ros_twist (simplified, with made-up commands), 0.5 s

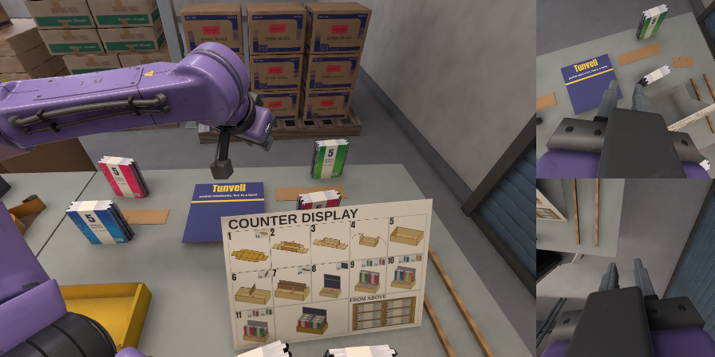R 537 -391 339, 10 0 -99, 73 -67 8, 27. L 493 236 354, 64 4 -77, 0 -100 -5, 27. Base. Head 26 43. Camera 125 37 637, 66 32 -68, 44 -90 0

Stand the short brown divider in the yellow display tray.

right_twist: {linear: {x: 0.000, y: 0.000, z: 0.000}, angular: {x: 0.00, y: 0.00, z: 0.00}}
right_gripper: {position: 0.027}
left_twist: {linear: {x: 0.000, y: 0.000, z: 0.000}, angular: {x: 0.00, y: 0.00, z: 0.00}}
left_gripper: {position: 0.027}
cmd_vel: {linear: {x: 0.000, y: 0.000}, angular: {z: 0.595}}
head: {pan: 0.00, tilt: 0.00}
